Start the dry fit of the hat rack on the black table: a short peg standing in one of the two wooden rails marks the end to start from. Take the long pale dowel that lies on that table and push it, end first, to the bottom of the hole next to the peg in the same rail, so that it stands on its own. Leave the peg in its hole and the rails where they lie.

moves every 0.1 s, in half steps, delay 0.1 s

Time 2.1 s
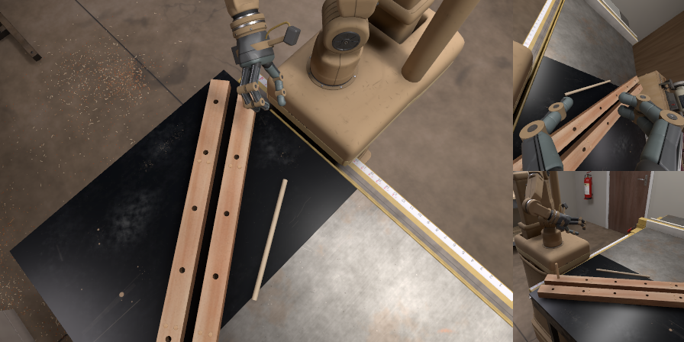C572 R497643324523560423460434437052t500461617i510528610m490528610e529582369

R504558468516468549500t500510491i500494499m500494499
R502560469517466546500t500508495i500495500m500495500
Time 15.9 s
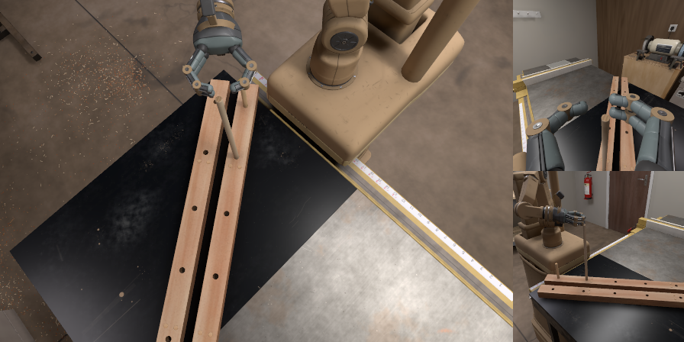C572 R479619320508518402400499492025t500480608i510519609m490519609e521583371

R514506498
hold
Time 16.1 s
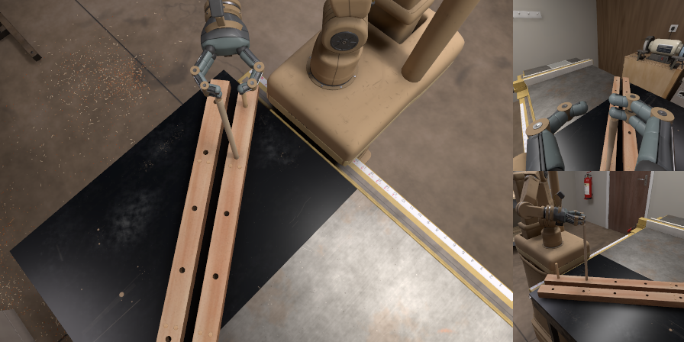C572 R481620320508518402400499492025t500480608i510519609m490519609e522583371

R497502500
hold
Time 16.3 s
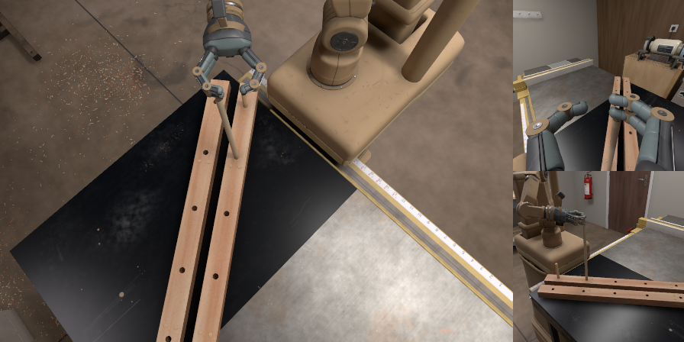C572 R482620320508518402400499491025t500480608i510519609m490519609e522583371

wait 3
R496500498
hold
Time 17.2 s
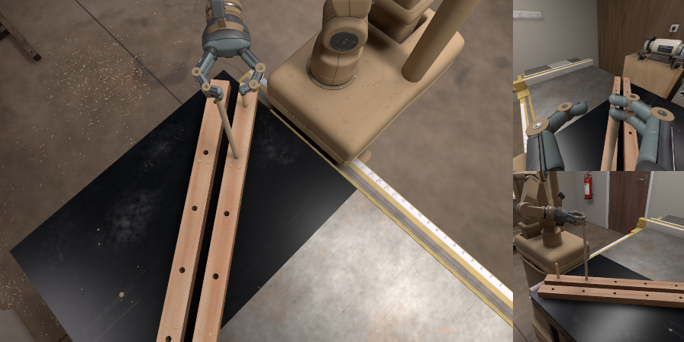C572 R481621319508518402400499491025t500480608i510519609m490519609e522583371

R496512501
R496510501
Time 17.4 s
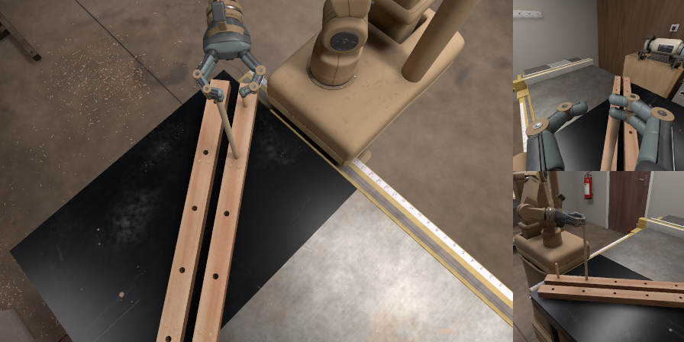C572 R481622320508518402400499491024t500480608i510519609m490519609e521583371

R497514500
R497516500
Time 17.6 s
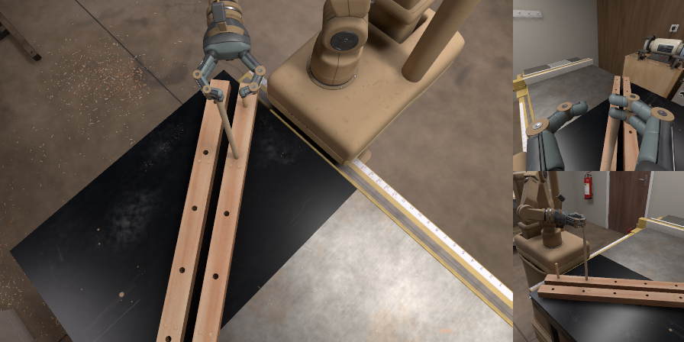C572 R481623320508518402400498491024t500480608i510519609m490519609e521583371

R497518500
R497520500m500501501
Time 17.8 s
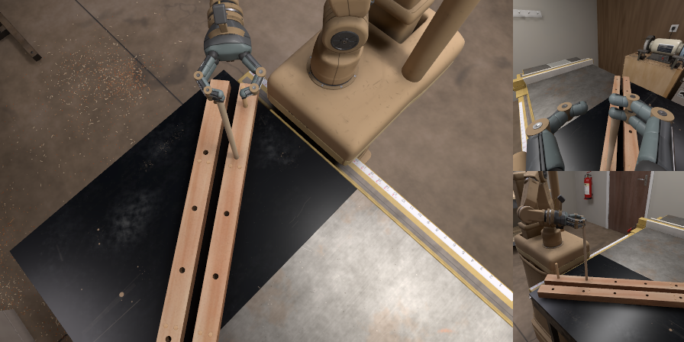C572 R481624320508517402400498491024t500480608i510519609m490518608e520583371

R496522501
R494520500m500501502
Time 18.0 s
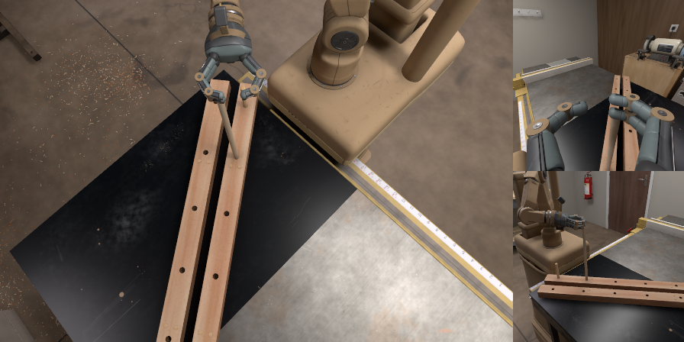C572 R481625320508517402400498492024t500480608i510519609m490519608e519584371

R496518498
R499518498
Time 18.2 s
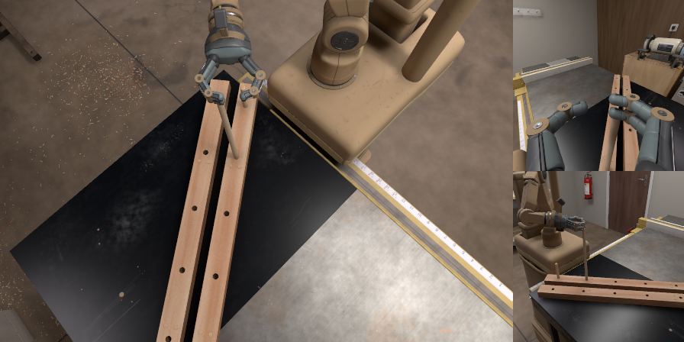C572 R481626320508518402400497492024t500480608i510519609m490519609e518584371

R499518498
R497516500
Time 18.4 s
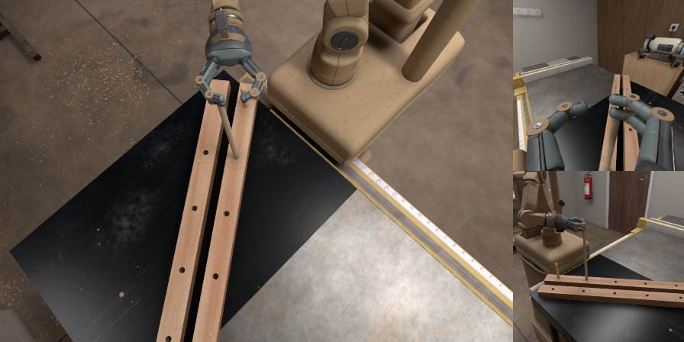C572 R481627320508517402400497492024t500480608i510519609m490519609e518584371

hold
hold
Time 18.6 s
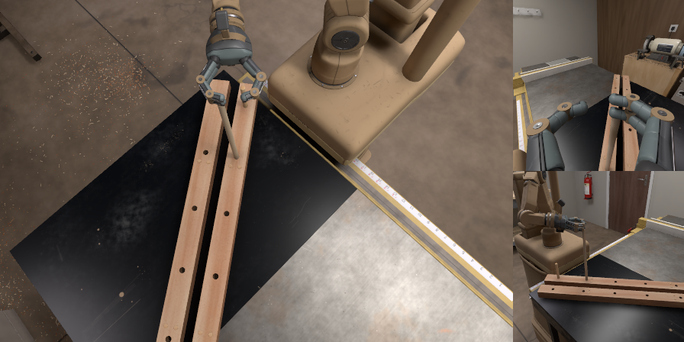C572 R481627320508517402400497492024t500480608i510519609m490519609e517584371

R496518498
Rm500501502
hold
R497518497
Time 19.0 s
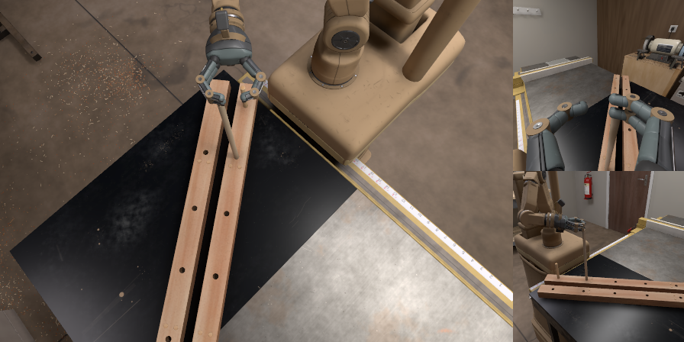C572 R481627320507517402400496492024t500480608i510519609m490519609e517584371

hold
Rm500502502
R497516497
R497506497
R497490500
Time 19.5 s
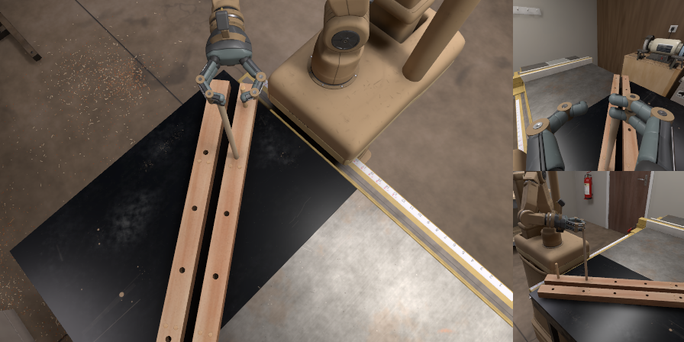C572 R481627320508518402400496492025t500480608i510519609m490519609e518584371

R497474508
R497460524t500497500i500503500m500503500
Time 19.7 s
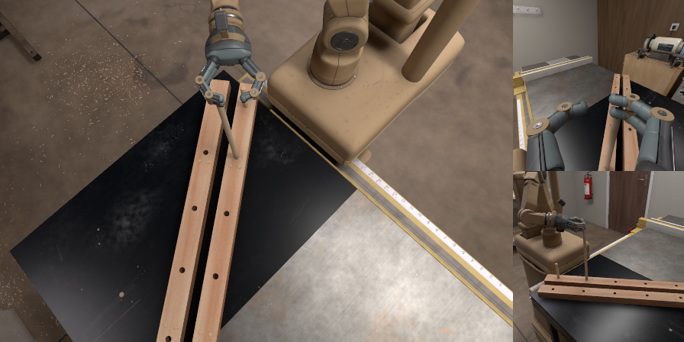C572 R481625320508518402400498491025t500480608i510519609m490520610e520584371

R496460544t500494500i500506500m500505499
R495464558
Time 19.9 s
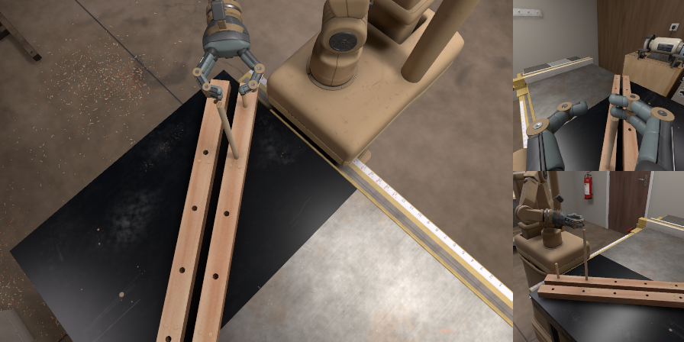C572 R481622322508518402400498491026t500480608i510519609m490521611e521583371

R492472560m500503499
R492480555
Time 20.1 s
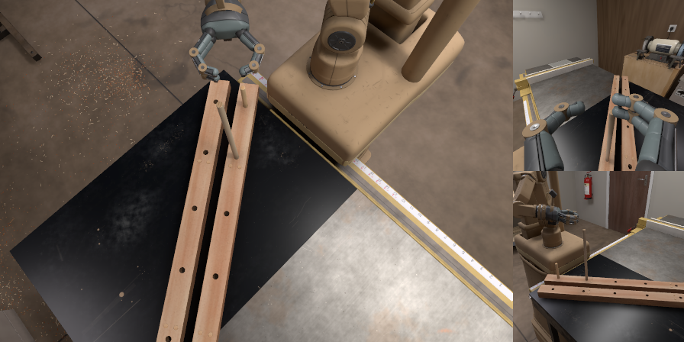C572 R480617330508518402400498492035t500475608i510524609m490524610e521583373

R494492532
hold
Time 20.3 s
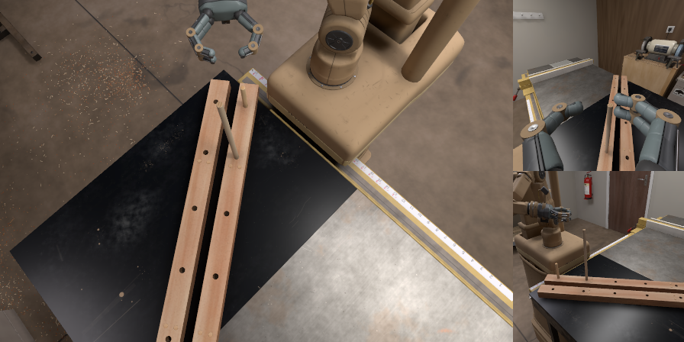C572 R480615336508518402400499492036t500474608i510525609m490525609e521583374

hold
hold
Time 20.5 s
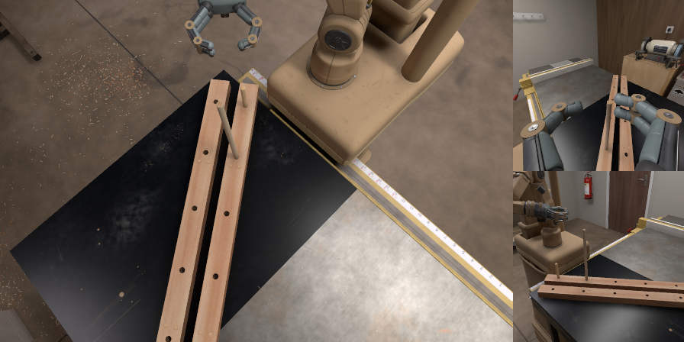C572 R480615336508518402400499491037t500474608i510525609m490525609e520583374

hold
hold
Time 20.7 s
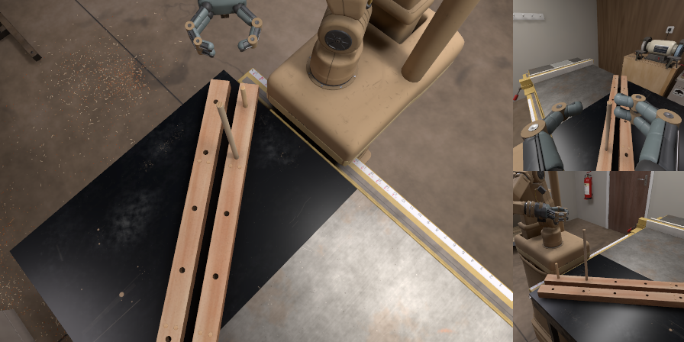C572 R480615336508518402400499491037t500474608i510525609m490525609e520583374

R497500500
hold
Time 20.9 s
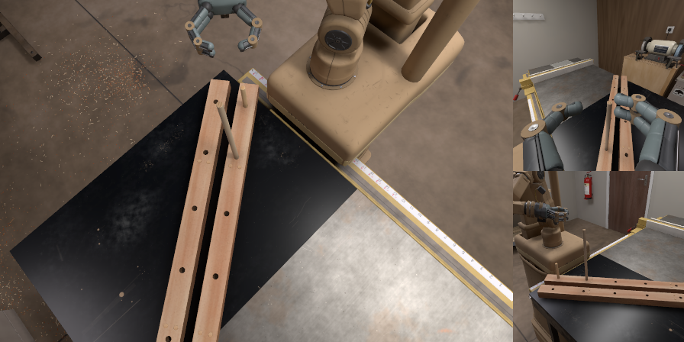C572 R480615336508518402400499491037t500474608i510525609m490525609e520583374

hold
hold
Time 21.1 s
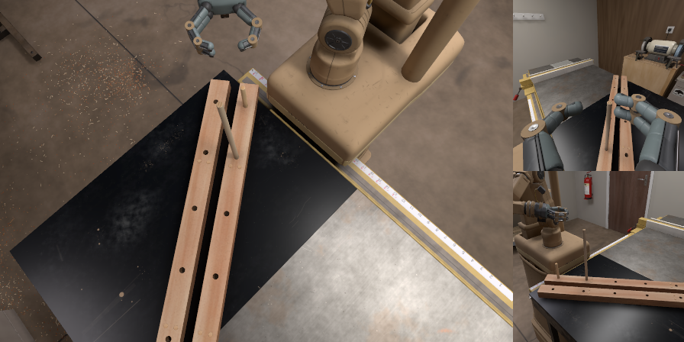C572 R480615336508518402400499491037t500474608i510525609m490525609e520583374

hold
hold
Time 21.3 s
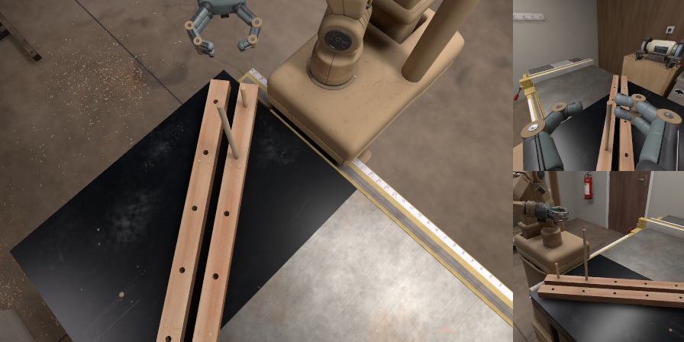C572 R480615336508518402400499491037t500474608i510525609m490525609e520583374

done
